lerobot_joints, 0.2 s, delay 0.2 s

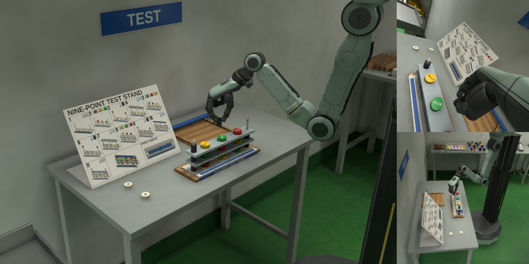R joints 5 5 127 11 -96 -13, 549 17 173, 1 1 -100, 97 23 1, 11, tips 19 41 148, 31 71 150, 8 70 149, -14 51 67. Torso joints 706. Base. Camera 25 1521 863, 34 -84 -43, -93 -38 0
{"j1.pos": 5.2, "j2.pos": 5.3, "j3.pos": 127.1, "j4.pos": 11.4, "j5.pos": -96.1, "j6.pos": -13.1, "grip.pos": 9, "thumb_x.pos": 19.3, "thumb_y.pos": 40.6, "thumb_z.pos": 147.8, "index_x.pos": 30.9, "index_y.pos": 70.8, "index_z.pos": 149.8, "middle_x.pos": 8.0, "middle_y.pos": 70.3, "middle_z.pos": 149.4, "ring_x.pos": -13.5, "ring_y.pos": 51.2, "ring_z.pos": 67.0, "t1.pos": 706.4, "forward.pos": 0.0, "left.pos": 0.0, "turn_left.pos": 0.0}

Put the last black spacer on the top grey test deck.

{"j1.pos": 11.7, "j2.pos": 1.1, "j3.pos": 139.7, "j4.pos": 5.6, "j5.pos": -104.3, "j6.pos": -5.5, "grip.pos": 0, "thumb_x.pos": 21.5, "thumb_y.pos": 54.0, "thumb_z.pos": 144.1, "index_x.pos": 28.9, "index_y.pos": 62.9, "index_z.pos": 147.0, "middle_x.pos": 7.8, "middle_y.pos": 64.7, "middle_z.pos": 146.4, "ring_x.pos": -13.5, "ring_y.pos": 51.3, "ring_z.pos": 66.9, "t1.pos": 706.4, "forward.pos": 0.0, "left.pos": 0.0, "turn_left.pos": 0.0}
